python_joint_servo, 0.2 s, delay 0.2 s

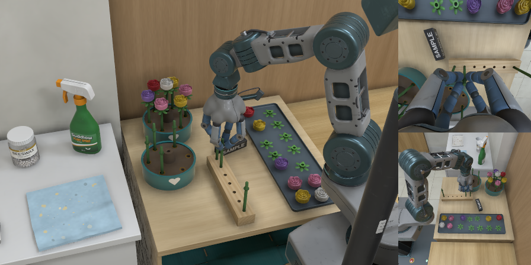R joints -5 -38 9 114 0 57 -94, 472 246 131, 0 0 -100, -73 68 0, 14, tips 0 -16 158, 17 0 158, 0 16 158, -16 0 158. Torso joints 534. Base. Camera -561 643 1059, 74 -24 -63, -29 -96 2
arm.servo_j([-0.092, -0.662, 0.161, 1.989, 0.002, 0.990, -1.640])
arm.gripper.move(0.014)
arm.move_thumb(0.000, -0.016, 0.158)
arm.move_index(0.017, 0.000, 0.158)
arm.move_middle(0.000, 0.016, 0.158)
arm.move_ring(-0.016, 0.000, 0.158)
torso.move(0.534)
base.move(0.000, 0.000, 0.000)

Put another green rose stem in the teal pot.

arm.gripper.move(0.000)
arm.move_thumb(0.000, -0.009, 0.158)
arm.move_index(0.009, 0.000, 0.158)
arm.move_middle(0.000, 0.008, 0.158)
arm.move_ring(-0.008, 0.000, 0.158)
